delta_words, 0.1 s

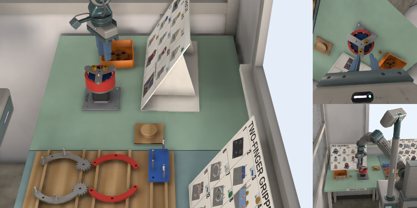R -168 944 1380, 1 100 1, -61 0 80, 28. Base. Camera 1104, 0 64 77, 100 0 0

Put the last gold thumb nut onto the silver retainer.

R left 2 down 5 away 36 ccw 23 B500500500
